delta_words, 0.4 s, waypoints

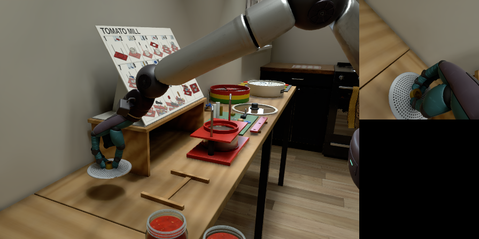R -175 309 657, -1 100 0, -97 -1 24, 13, tips 15 32 124, 24 59 126, 6 60 125, -10 41 57, -22 41 52. Base. Camera 395, 0 29 96, 100 0 0

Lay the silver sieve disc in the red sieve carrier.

R right 99 up 56 cw 2 close 13t502516495i498489496m500494497r499501499l500500500 B500500500
